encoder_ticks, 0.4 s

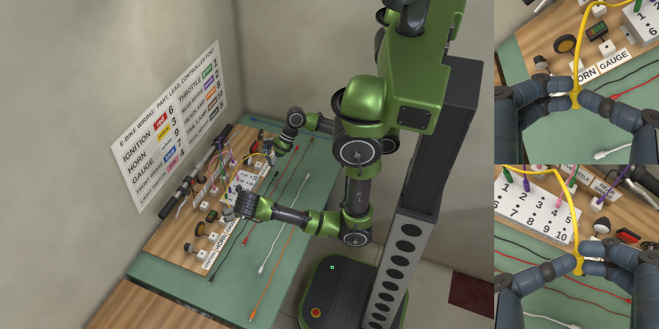R joints -14 -11 119 26 -86 64, 486 -94 188, 63 -3 -78, 41 -84 37, 2, tips 0 -9 127, 12 10 131, -12 12 131. L joints 15 -12 119 36 -103 35, 477 236 187, 63 -4 -77, -48 -80 -35, 3, tips 0 9 126, 12 -11 131, -12 -11 131. Torso joints 765. Base. Camera -37 996 1390, 34 -61 -72, -90 -43 -7
1886,1921,3400,2349,1070,2772,2,0,-9,127,12,10,131,-12,12,131,2224,1915,3401,2455,879,2449,3,0,9,126,12,-11,131,-12,-11,131,765,0,0,2048

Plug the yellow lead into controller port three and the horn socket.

1771,1949,3349,2303,1346,2963,0,0,4,118,12,-4,122,-12,-2,122,2274,1899,3392,2593,1028,2516,0,0,1,122,12,-2,126,-12,-1,125,765,0,0,2048
